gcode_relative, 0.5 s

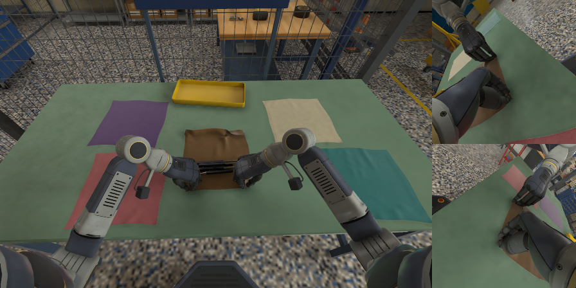R 393 -97 865, 0 2 -100, -6 100 2, 1, tips 15 36 124, 21 52 126, 4 52 126, -13 51 122, -28 52 110. L 383 86 866, 1 -2 -100, -7 100 -2, 2, tips 14 -37 125, 21 -54 126, 4 -53 126, -12 -52 122, -28 -52 110. Base. Head 0 52. Camera 107 0 1453, 61 0 -79, 0 -100 0

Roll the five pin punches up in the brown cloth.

T1 G91 G1 X-0.4 Y2.9 Z0.4 A0.0 B0.0 C0.0 S0.0
T1 M100 (thumb) 3.8 28.9 -12.6
T1 M100 (index) -1.4 -15.1 -7.6
T1 M100 (middle) 0.7 -8.9 -4.0
T1 M100 (ring) 0.0 -1.7 0.1
T2 G91 G1 X0.9 Y-3.3 Z0.6 A0.0 B0.0 C0.0 S0.0
T2 M100 (thumb) 4.2 -28.7 -14.0
T2 M100 (index) -1.7 17.9 -7.3
T2 M100 (middle) 0.7 7.8 -4.1
T2 M100 (ring) 0.0 2.6 0.1
